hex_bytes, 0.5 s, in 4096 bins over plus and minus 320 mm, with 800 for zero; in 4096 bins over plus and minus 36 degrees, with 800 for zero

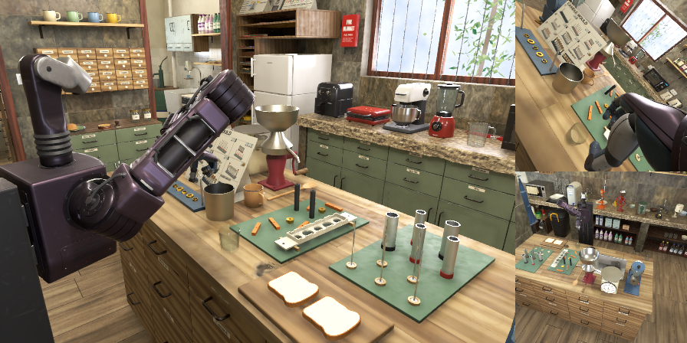R -163 375 997, 0 100 2, 59 -1 81, 25, tips 13 12 91, 13 64 92, 5 37 63, -8 34 56, -18 33 50. Base. Camera 1537, 0 33 94, 100 1 0

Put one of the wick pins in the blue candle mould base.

52295688B7AC805789E4C80182B7FD8037DF7FC800800800800800800800800800800800800
